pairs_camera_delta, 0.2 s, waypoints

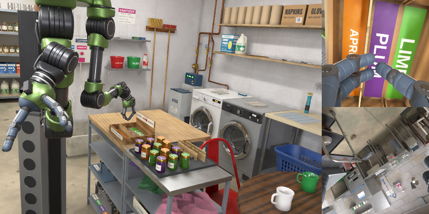R -284 63 644, 26 77 -59, 93 -35 -5, 126, tips 0 -75 146, 12 74 147, -12 74 147. L -225 78 1934, -8 94 34, 84 -12 54, 0, tips 0 9 143, 12 -9 145, -12 -8 145. Base. Camera 1549, 8 -96 -25

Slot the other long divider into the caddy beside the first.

R: position x=+0 y=+0 z=+0 rotation rx=+0.1 ry=+0.0 rz=+0.0 | L: position x=+45 y=-26 z=-19 rotation rx=+8.6 ry=+5.2 rz=-7.3 grip=+9 thumb thumb_x=+0 thumb_y=+5 thumb_z=+2 index index_x=+0 index_y=-4 index_z=+1 middle middle_x=+0 middle_y=-4 middle_z=+1 | base forward=+0 left=+0 turn_left=+0.0
